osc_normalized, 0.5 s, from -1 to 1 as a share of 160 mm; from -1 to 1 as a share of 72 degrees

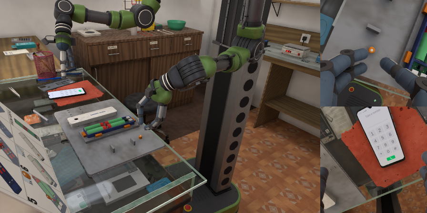R 671 -162 134, 3 1 -100, -29 -96 -2, 126, tips 0 -75 146, 12 74 147, -12 74 147. L 488 257 61, 43 4 -90, 43 -89 16, 16, tips 0 18 145, 12 -16 146, -12 -16 147. Base. Camera 762 871 488, -41 -78 -47, -89 45 5

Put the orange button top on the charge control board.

[0.000, 0.000, 0.000, 0.000, 0.000, 0.000, -1.00, 0.000, 0.000, 0.000, 0.000, 0.000, 0.000, 0.000, 0.000, 0.000, 0.031, 0.001, -0.047, -0.027, 0.128, 0.052, 0.73, 0.000, 0.000, 0.000, 0.000, 0.000, 0.000, 0.000, 0.000, 0.000, 0.000, 0.000, 0.000]
